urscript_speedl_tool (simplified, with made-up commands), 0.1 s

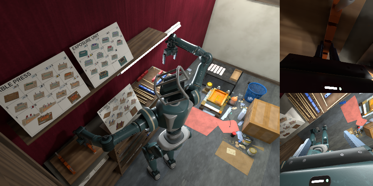R 244 932 1225, 0 100 0, 84 0 54, 110. L -463 1369 667, -1 100 0, 63 0 77, 19. Base. Camera 1430, -1 74 67, 100 1 0

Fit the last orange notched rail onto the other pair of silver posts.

right: speedl(in_tool([0.000, 0.000, 0.000, 0.00, 0.00, 0.00]), a=5)
right: rq_move(0)
left: speedl(in_tool([0.000, 0.005, 0.040, 0.00, 0.00, 0.00]), a=5)
left: rq_move(255)
set_base([0.000, 0.000, 0.00])
